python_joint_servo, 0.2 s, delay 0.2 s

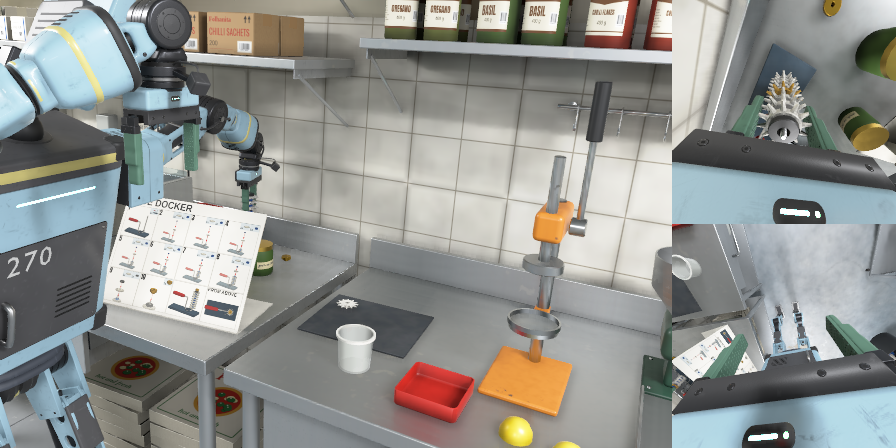R joints 136 12 -79 72 -63 115 -112, 429 -52 491, 0 0 -100, 0 -100 0, 110. L joints 11 115 -100 54 12 62 93, -19 849 160, -1 0 -100, 23 -97 0, 56. Torso joints 491. Base. Camera 1030 -730 684, -40 87 -29, 90 43 5
right.servo_j([2.377, 0.218, -1.373, 1.249, -1.105, 2.012, -1.947])
right.gripper.move(0.110)
left.servo_j([0.199, 2.007, -1.738, 0.944, 0.215, 1.078, 1.630])
left.gripper.move(0.056)
torso.move(0.491)
base.move(0.000, 0.000, 0.000)

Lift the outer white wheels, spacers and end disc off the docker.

left.servo_j([0.194, 2.097, -1.748, 0.926, 0.211, 1.187, 1.635])
left.gripper.move(0.046)
